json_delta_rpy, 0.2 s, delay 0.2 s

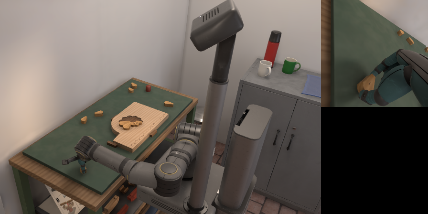R 414 213 39, 0 0 -100, 72 -69 0, 19, tips 13 17 104, 13 59 105, 5 37 58. Base. Camera -278 924 948, 38 -76 -53, -87 -49 7

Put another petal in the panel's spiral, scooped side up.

{"arm": {"position": {"x": 0.8, "y": -1.1, "z": 17.6}, "grip": 0.05, "index": {"index_x": -0.1, "index_y": 1.0, "index_z": 1.0}, "middle": {"middle_x": 0.0, "middle_y": 0.0, "middle_z": -1.5}}}
